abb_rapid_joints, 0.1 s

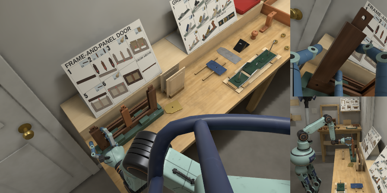R joints -48 56 116 28 -87 82, 504 395 1001, 94 34 3, 34 -94 4, 75, tips 0 -45 146, 40 23 147, -39 23 146. Torso joints 322. Base. Camera 26 263 1890, 56 -11 -82, -32 -94 -10
MoveAbsJ [-47.6,55.7,115.6,27.7,-87.4,82.4], vmax, fine, tool0;
g_MoveTo 75.1;
Set_thumb [0.0,-45.3,146.5];
Set_index [39.6,22.8,146.7];
Set_middle [-39.5,23.0,146.5];
Set_torso [321.8];
Set_base [0.0,0.0,0.0];

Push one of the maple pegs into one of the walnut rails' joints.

MoveAbsJ [-48.5,54.9,118.6,28.1,-89.1,83.1], vmax, fine, tool0;
g_MoveTo 58.6;
Set_thumb [0.0,-33.3,146.5];
Set_index [29.6,16.8,146.7];
Set_middle [-29.5,17.0,146.5];
Set_base [0.0,0.1,0.0];
